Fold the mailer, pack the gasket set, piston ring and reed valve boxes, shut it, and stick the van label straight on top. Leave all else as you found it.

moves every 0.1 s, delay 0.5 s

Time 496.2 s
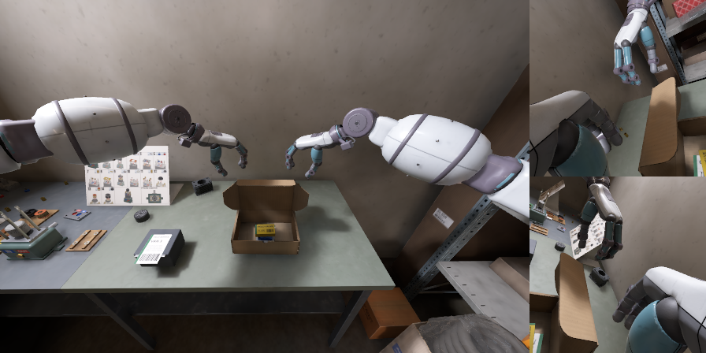C533 R525592392483598511419480555054t521521653i530595655m506595654e633559291 L463590394518598510415521451053t521479653i530405654m506405654e355535294 E500533

R490500481502518501500 L504502485501482499500e495477492
R486502482503513502500 L506501486501483499500e495489493
R484505483503508503500 L508503487501483499500e493508494
R485507482504502503500 L512502486503486498500e493520495
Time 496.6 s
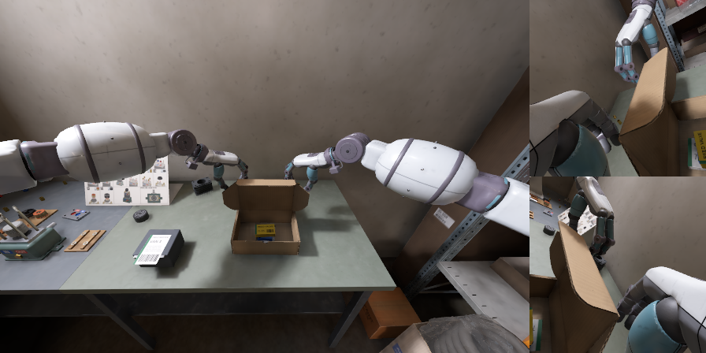C533 R525605391485598514429479567054t521521653i530595655m506595654e635562287 L463604393517598512420520444053t521479653i530405654m506405654e355537293 E500533

R489512478506499504500 L515505483504492497500e494527496
R494515474509496506500t503501501 L514506480506497496500
R498519473511495509500t504502501 L510511476507501494500t503498500
R501521475512494510500 L505515475509504493500t503497501
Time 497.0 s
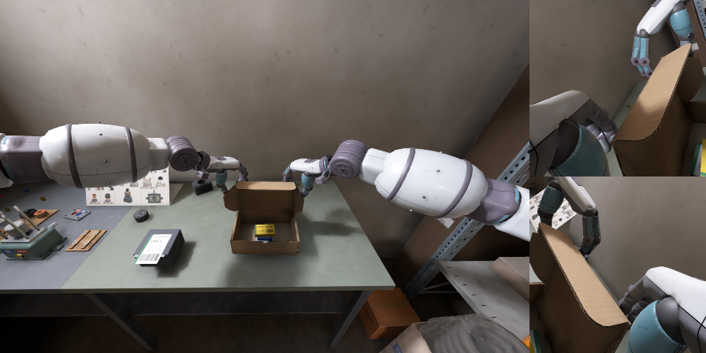C533 R520605384485597521443475578054t520520653i530595655m506595654e636564286 L465605388515597517435522427054t521479653i530405654m506405654e353532291 E500533

R503523477512493510500t504502500 L501519475510505491500t504497501
R504526479511491510500 L498521477511506490500t505497501
R506528483510489511500 L496523479511507489500
R506525487508490509500 L496525482510508489500t505497500e485542469
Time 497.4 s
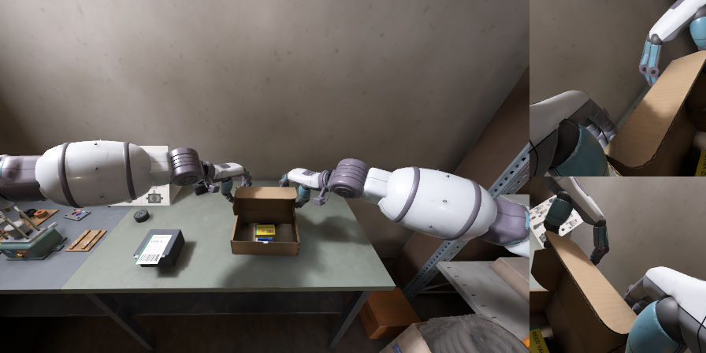C533 R517611376477592530443462573054t520520653i530595655m506595654e641570277 L470608381519595525441531425055t519481653i530405654m506405654e349543288 E500533

R505516494505494505500 L495526485510509489500e489541471
R502506499i500497500 L494523489508509491500t504497500e493536475
R500502501 L495515494504506495500
hold
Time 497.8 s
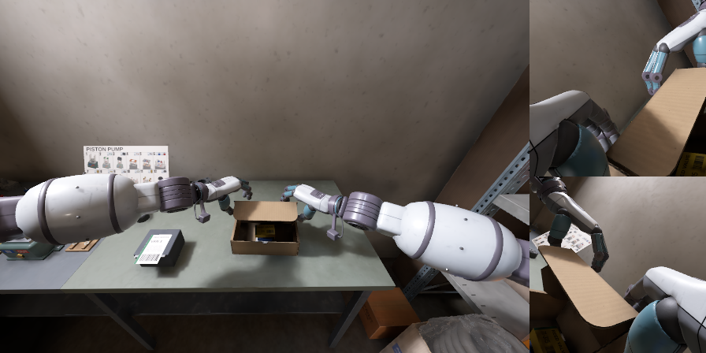C533 R517619368460582540442443559054t522522653i530596655m506595654e647579264 L470614372533587536440549436055t520480654i530405654m506405654e341559276 E500533

Ri500498499 L500502501t501499500
Rt500501499 Li500502500
Lt500500499
Li501503500
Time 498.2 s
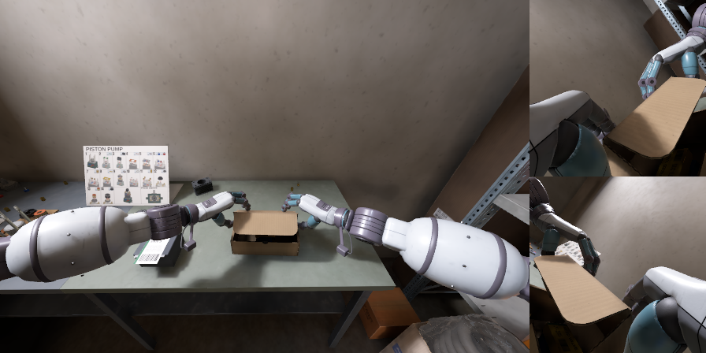C533 R518622366455579542442438553054t523521654i530595655m506595654e648581261 L469622367546579540440561448053t523478654i530403655m506405654e338571267 E500533

Rt500502500 Lt499500499
L500501500t499500500
Ri500498500 Li500503500
Rt500503500
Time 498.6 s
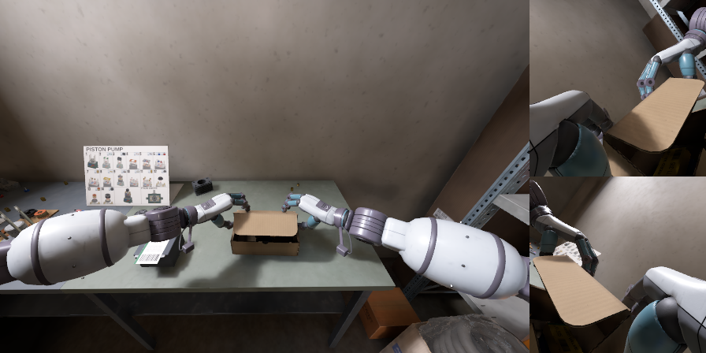C533 R518623366455579542442438553054t522520653i530595654m506595654e648581261 L469622367547579540440561449053t523478653i530404655m506405654e338571267 E500533

Ri500499501 Li500504500
R501499500 Lt500499501
R507492496499502500500t500504500 L499503499501497499500
R516482491498504499500 L497506498503494498500i499504500e500529485
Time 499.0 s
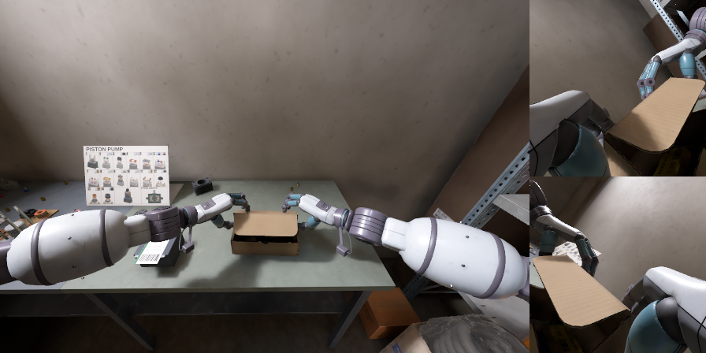C533 R518623366455579542442438553054t522520653i530595654m506595654e648581261 L469622367547579540440561448054t522479653i530404655m506405654e338571267 E500533

R515479486497508498500 L495510496503492497500t500499500e500537479
R508483485496513497500t500499500i500501499 L495509496504491496500e502539477
R501490485494517497500t500498500 L496507498503492497500
R499492487494519496500i500501500 L497505500i500504499
R499492488494519496500
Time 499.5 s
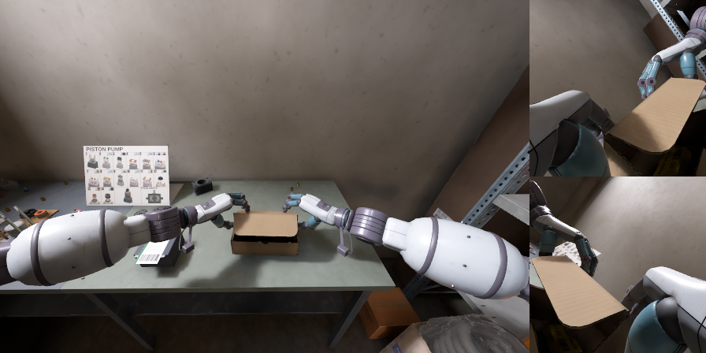C533 R520621365456579542442439554052t521522653i530594655m506595654e650579258 L468623367546578541442562447054t521479654i530405655m506405654e338576264 E500533

R498492488494519496500t500499500
R497492488493519496500e486513519 Lt500502500
R493493487493519496500e481515526
R484495490494516496500 Lt500503500
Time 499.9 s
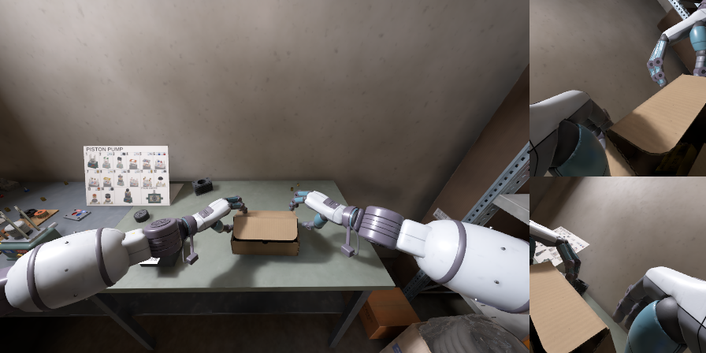C533 R524615359466584543452445568052t521522653i530594654m506595654e650584254 L467625366545575549450567444052t521478653i529405655m506405654e338586258 E500533

R471498493496512496500
R460500498498507497500 Lt500503500
R454503501e454526542 Lt501504500
R454506504e457522536 Li501504500
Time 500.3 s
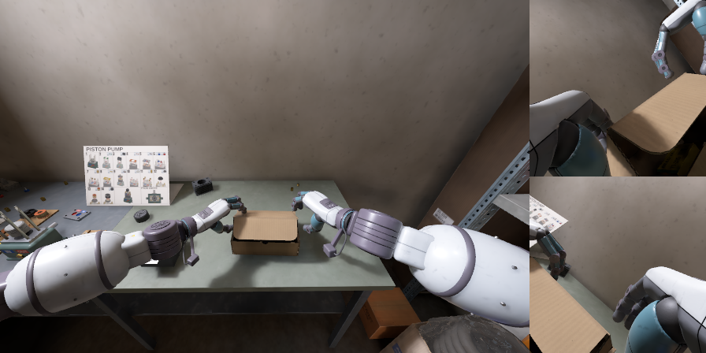C533 R524611354482589542469454583053t521521653i530595655m506595654e645589260 L466625366544575550451566444052t521477653i529405655m506405654e338586258 E500533

R458508504501500500500e461520528 L500502500t500504500
R470512507
R485517510 Lt500504500
R497521513499500500500 Lt500505500
